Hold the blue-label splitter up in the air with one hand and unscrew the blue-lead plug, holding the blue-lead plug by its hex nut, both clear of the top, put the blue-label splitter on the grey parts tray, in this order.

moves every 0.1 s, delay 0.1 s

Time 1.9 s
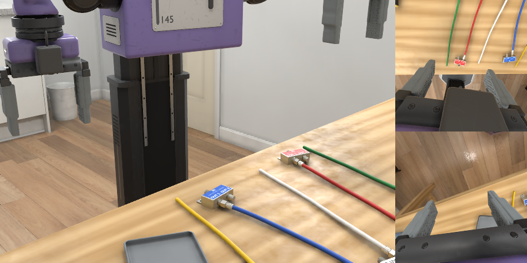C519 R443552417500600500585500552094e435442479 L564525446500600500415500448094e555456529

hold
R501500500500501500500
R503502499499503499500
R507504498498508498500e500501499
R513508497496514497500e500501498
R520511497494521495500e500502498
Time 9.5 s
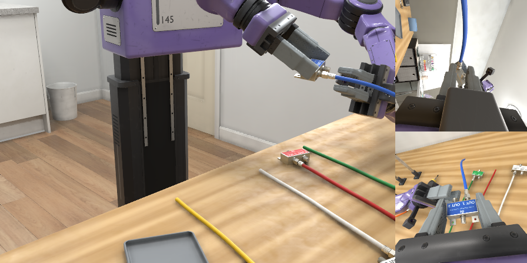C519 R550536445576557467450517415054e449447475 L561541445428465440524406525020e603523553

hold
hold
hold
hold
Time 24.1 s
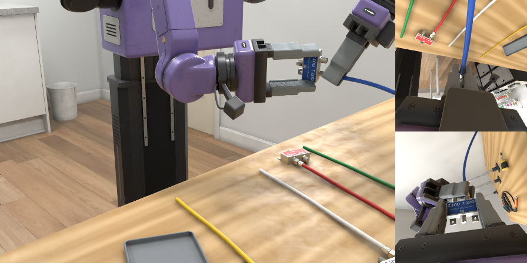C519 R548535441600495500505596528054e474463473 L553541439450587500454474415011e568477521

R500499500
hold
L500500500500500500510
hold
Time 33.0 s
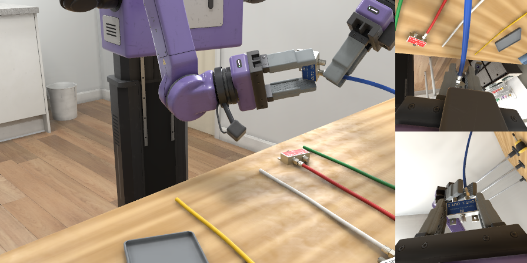C519 R547536440597476490525575561054e470471464 L554541438444582489458460419021e573474525

R499508501560507466500 L500498499478498512500
R499508503560506466500 L499498499478498512500
R500507504560506466500 L499498499478498513500
R501506505560506466500 L499498499478498513500
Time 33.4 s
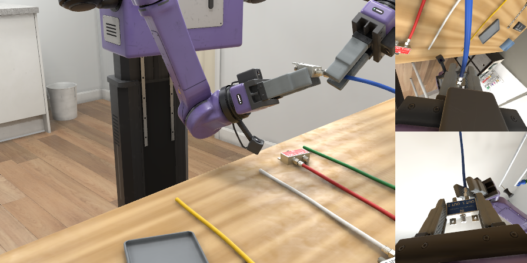C519 R547539440582458460548510587054e468485456 L554540438434568469466436431021e583473533

R502505506560506466500 L499498499478497513500
R503504507560506466500 L500498499478497512500
R503503507560506465500e484524489 L500498499478497512500
R504501508560506466500e478525487 L500498499478498512500
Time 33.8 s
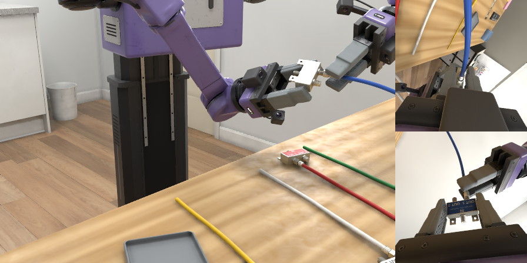C519 R547541442563468429543438565054e466494453 L554540437427549453478418447021e593479540

R504499507560506466500e474528487 L500498499478498513500
R504497507559506466500e469532487 L500497500479498513500
R503495506559506465500 L500498500479498513500
R503494505559506465500 L500497500478498512500
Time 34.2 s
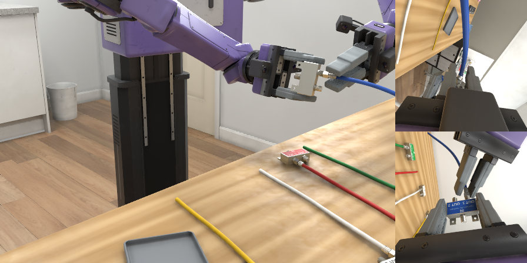C519 R549541444551501414514401507054e459502449 L554539437423526442491406468021e601491545

R503492504559506465500 L500498500478498512500
R502492503560505465500e462544498 L500498499478497513500
R501491502560506465500e460547501 L500498500478497513500
R500490500560506465500e461550506 L499497501478497513500
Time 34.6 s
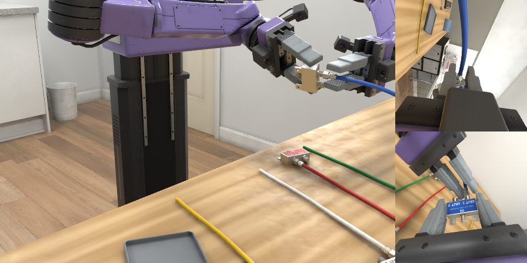C519 R550539446552537423476420445054e448514447 L554538437422502437505400491021e603504548

R500490498560506465500e464549511 L498497502478498513500
R500490498555505468500e468546514 L497497502480498512500
R499492497546504473500 L497498502483498510500
R499494497532503481500 L498498501488499507500
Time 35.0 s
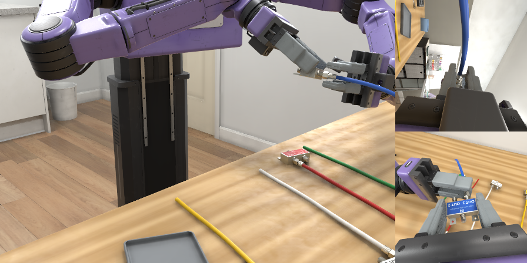C519 R550537446566557452452483414054e436530450 L553538437425477438518403515021e602518548

R499497498518502489500 L499499501493499504500
hold
hold
hold
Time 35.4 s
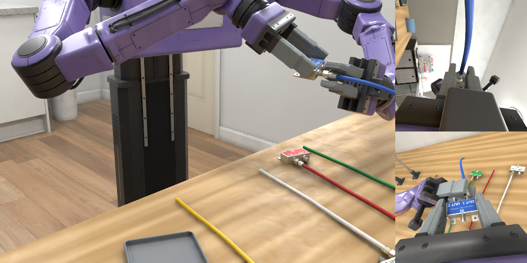C519 R550535445575557466449516415054e432536453 L553537437428466440524406525021e600523547

hold
R500499500500500500500
hold
L500500500500500500479
hold
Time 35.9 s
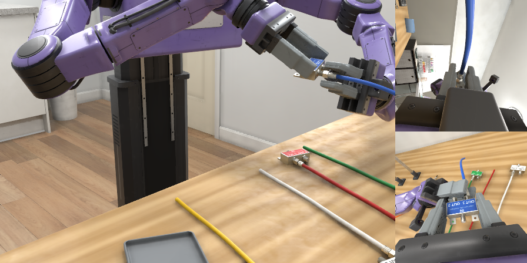C519 R550535445575557466449517416054e432537453 L553537437428465440524406525018e600523547

R500500501499500501500 L500500501
R500501501492499505500 L500500501502501498500
R501502502482498510500 L500500501506501496500
R501504502467497519500 L500501500511501494500
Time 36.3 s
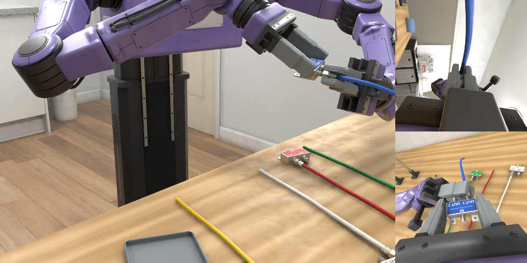C519 R550535445574557464449512415054e432536452 L553537437428466440523406524011e600523547

R501506503454495526500e526463487 L500501500515502491500
R500507502445494532500 L500501500518502490500
R500508500442494534500 L500502500520502489500
R498508498441494535500 L500502500520501489500
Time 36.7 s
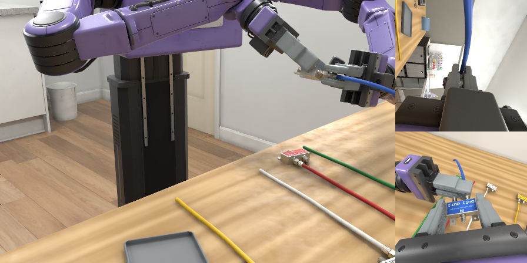C519 R550537446560552439457457421054e439526448 L553538438424483437515401509011e602516549

R498507497441494535500e537455499 L500502500520501489500
R497506495441493535500 L500502500520502489500
R496505494440494535500 L500502500520502489500
R496504493440494535500 L500502500520502489500
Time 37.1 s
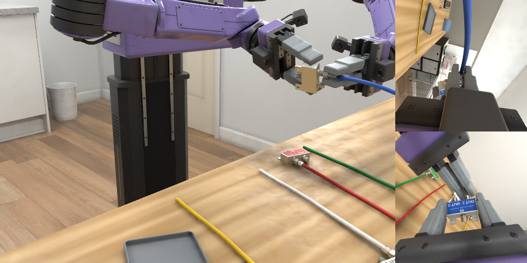C519 R550540446550524417488407466054e451511447 L553538438422507438502401486011e604503549

R496503493440494535500e536465514 L500502501520502489500
R496501493440494534500e532469515 L500502501520502489500
R496499493440495534500e528474515 L500502501520502489500
R496497492440495534500 L500502501519502489500
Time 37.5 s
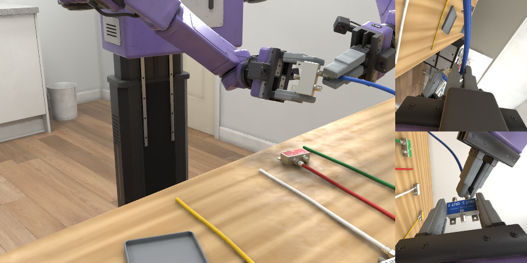C519 R548541444554486417525409532054e462499451 L553539438423530444489407465011e601490546

R496496493440495534500 L501502501520502489500
R497495494440494534500 L501503502520502489500
R498493494440494534500 L501502502520502489500
R498492495440494533500e506472511 L501502502520502488500
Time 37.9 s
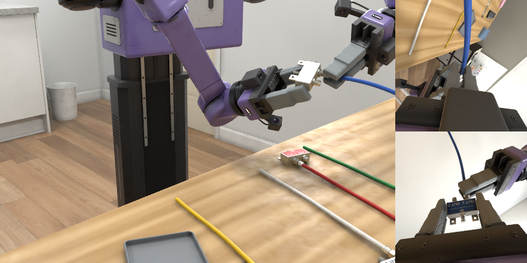C519 R547540441570461440547462580054e469491456 L553540438427551454478419446011e594479541

R498491496440494533500e504471512 L501502501520502488500
R499491498440495533500e502466514 L500502501520502487500
R500491499440495533500e504461520 L500502501520502488500
R501491501440494533500e507457527 L501501501520502487500
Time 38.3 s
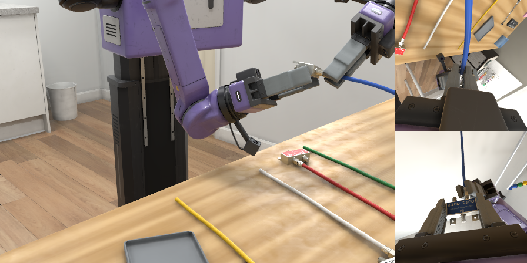C519 R547538440588462473542537583054e471481460 L553540438433568468468436430011e585473535

R501491502440493533500 L501501501520502488500
R502491503439493533500e507454538 L501501500520502488500
R501493504440493532500e497455535 L502501500519502488500
R501494504448494528500e490461528 L502501500517502489500
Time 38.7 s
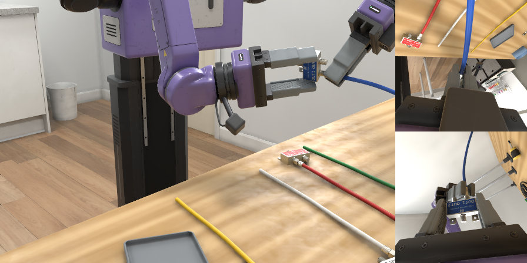C519 R548535441599489497511591540054e474467470 L554540439442580487459457419011e576472527

R500496504459495522500e487469521 L502501499514502491500
R499498503474497514500e490480512 L502501499
R500499501
hold
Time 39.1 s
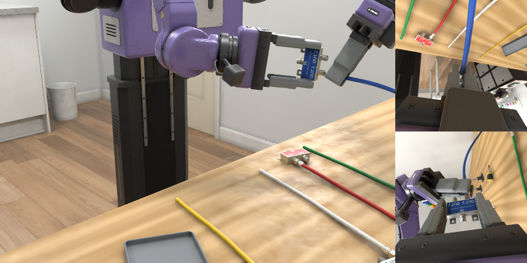C519 R548534442599513501487599497054e471455478 L555541439450587500454474415011e569478520

hold
L500500500500500500500
R500500500500500500500
hold
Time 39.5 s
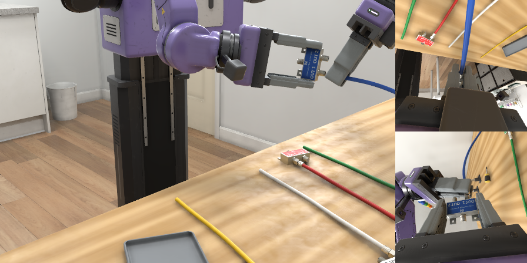C519 R548534442599515501485599495054e471454478 L555541439450587501454474415011e568478520

hold
hold
R497499502 L502500499
R494499504501500500500 L503500498
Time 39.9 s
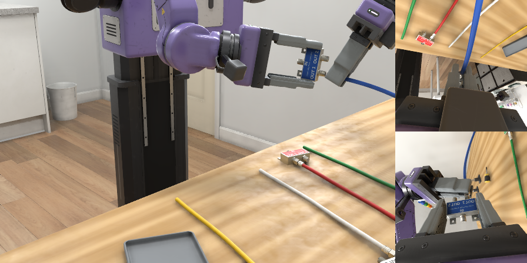C519 R548534442599515501485599494054e471454478 L555541439450587501454474415011e568478520

R490499503507503500500 L504500498
R488499501515506501500
R483500498527510502500 L502500499499501499500
R478500495538515503500 L502501498498502498500
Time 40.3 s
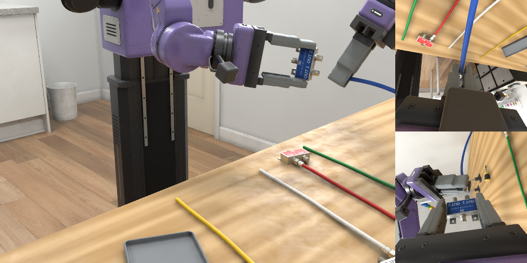C519 R545534442599515499485599504054e469453479 L556541438450587501454474415011e568480519

R471502491550520503500 L502502497497504497500
R465504487559525501500 L501503496496505497500
R462506481565529499500 L498506495495507496500
R461508477567532496500 L494509494494508495500
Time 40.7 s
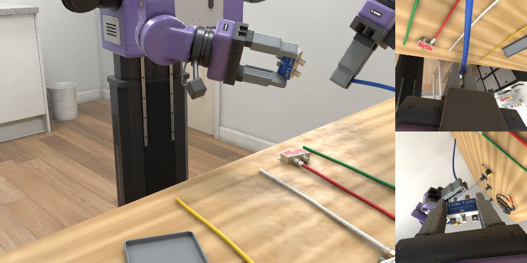C519 R536535439597522487490581557054e464449480 L556542437452588500450473418011e568480519

R461509473567534493500 L488513492494509494500
R461511470566536490500 L482516491493510494500
R462513467565538486500 L475520491493511493500
R463515464563539484500 L469524490492512493500
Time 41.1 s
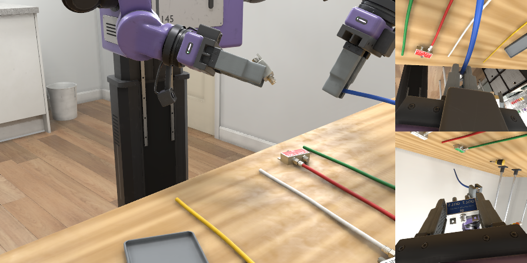C519 R524538431591530470524522595054e455446478 L553546435458591498440471425011e565480518

R465516463562541480500 L463530490492512492500
R466517461560541478500 L457535490492513492500
R467518460558543475500 L453541490492514492500
R467520458555544472500 L451545490492515491500
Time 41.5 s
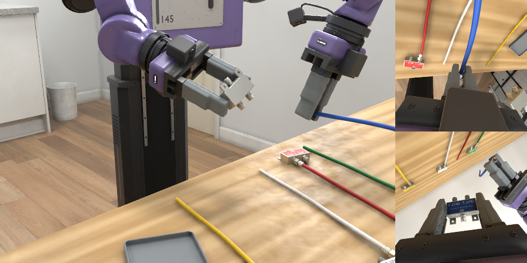C519 R512543419581537455559454567054e444447473 L541555432465594496428471437011e559481515

R469521458553545470500 L452550490492515490500e475526488
R471522458550546467500 L455554492492515490500e479533488
R473523459548547465500 L463552493493514491500e485538490
R475524460545548463500 L472548495494512493500e489537493
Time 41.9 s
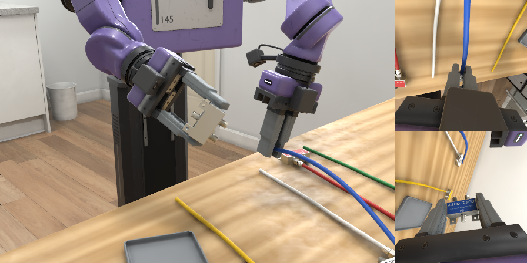C519 R503550405568543441552414497054e432453465 L526571429474596494416474452011e550488511

R476526461542549460500 L483538496496508495500e493533496
R477527463539549458500 L490530498e495528497
R480527464536550456500 L496521499e499520499
R482528467533550455500 L498513500
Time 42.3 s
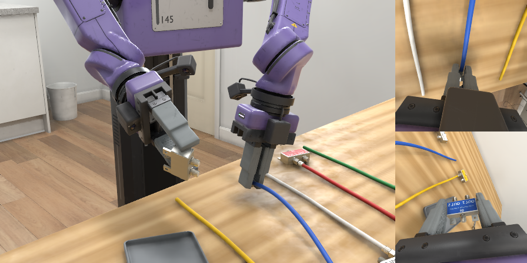C519 R495558393553547429495419442054e425463458 L520584428479597492411477461011e547499509

R484529470530551453500 L500507501
R486530473526551453500 L500503501500500500513
R489527477521547456500
R491524482516541461500 L500499500
